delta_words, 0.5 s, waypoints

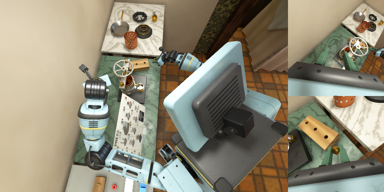R 87 952 720, -61 71 36, 50 0 86, 22. L -235 591 329, -27 74 61, 92 1 40, 46. Base. Camera 1801, 0 93 37, 100 0 0

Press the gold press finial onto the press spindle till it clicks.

R left 61 up 168 near 64 tipaway 0 close 22 L right 0
